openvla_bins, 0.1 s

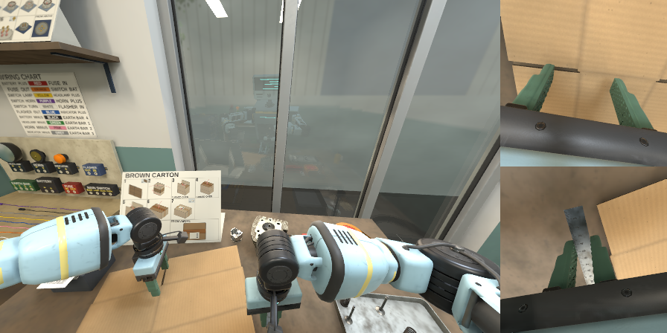R 45 358 392, -1 92 39, -99 3 -11, 18. L -273 340 508, 1 92 39, 15 38 -91, 70. Base. Head -7 23. Camera 569, 0 -92 -39

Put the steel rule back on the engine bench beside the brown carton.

128 142 134 128 128 128 36 128 128 128 128 128 128 162 128 128 128 128 128
